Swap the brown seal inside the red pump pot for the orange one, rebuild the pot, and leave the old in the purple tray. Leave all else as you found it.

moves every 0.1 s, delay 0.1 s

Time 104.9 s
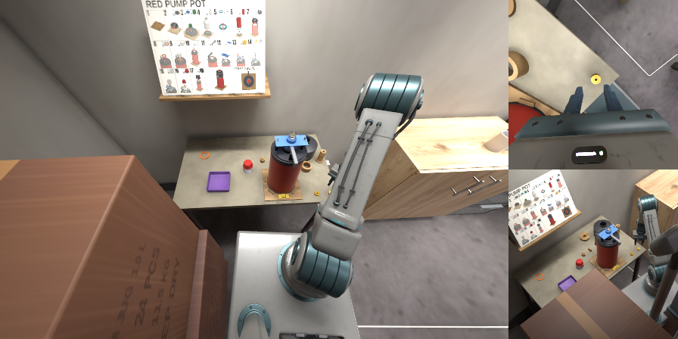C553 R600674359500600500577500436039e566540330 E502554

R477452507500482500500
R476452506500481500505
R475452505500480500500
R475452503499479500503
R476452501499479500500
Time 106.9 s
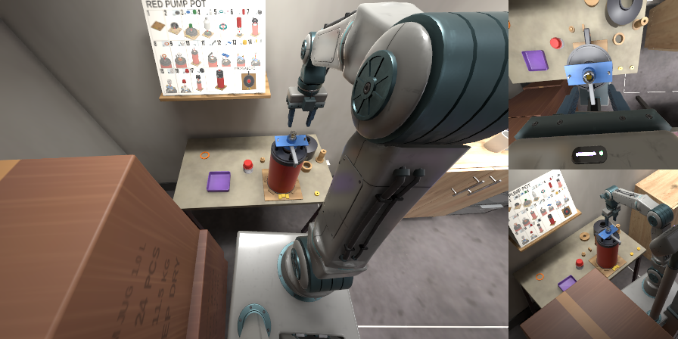C553 R539593374500600500600500504055e538512289 E502554

R496520502
R499521501
R500514500
hold
R501500500
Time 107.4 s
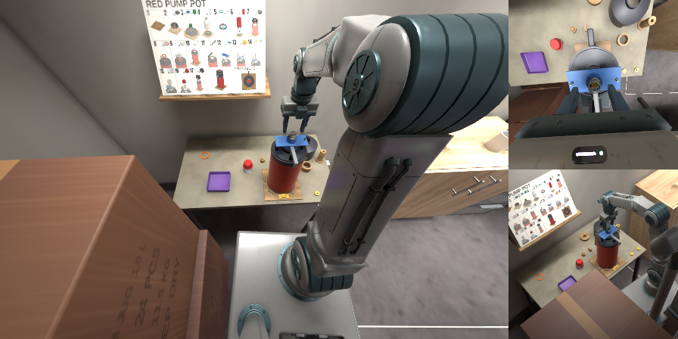C553 R538601374500600500600500504055e538513292 E502554

hold
hold
hold
R500507499
R500515500
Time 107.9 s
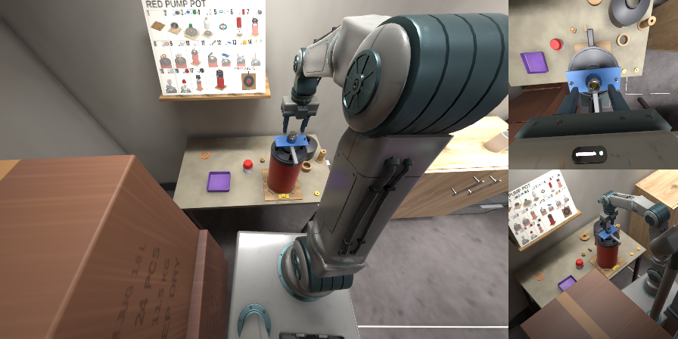C553 R538602374500600500600500504055e538513292 E502554

R501520500
R501521500
R501518499
R500514499
R500507500
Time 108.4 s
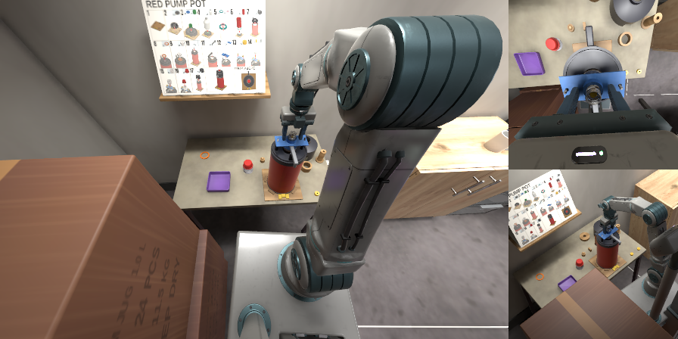C553 R538612374500600500600500504055e538514296 E502554

hold
hold
R500500500500499499477
hold
R500500500500500500500
hold
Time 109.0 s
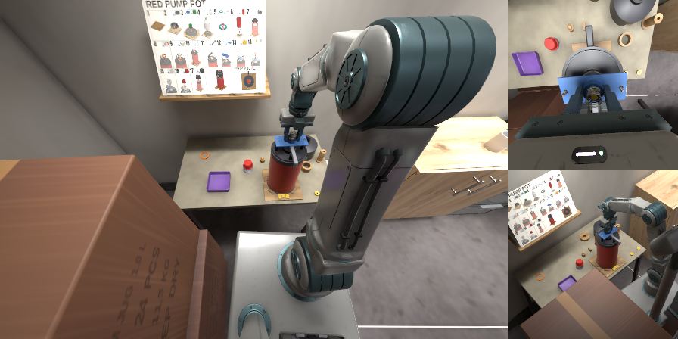C553 R538612374501600500600499505038e538515296 E502554

hold
hold
R500490500
R500480500
R500473500
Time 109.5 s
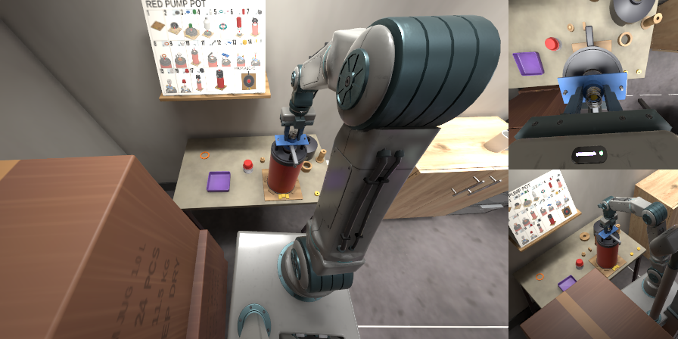C553 R538608374500600500600500505038e538514294 E502554

R502474500
R510479500
R522484500
R537489501
R548493502
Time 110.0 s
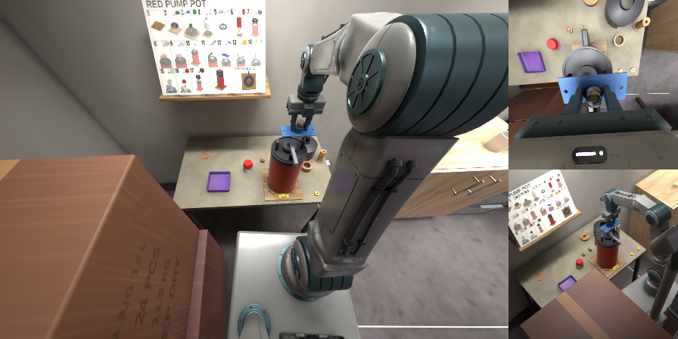C553 R547598374500600500600500505038e540513291 E502554

R553502503
R553510504
R549522504
R543531504
R534540504
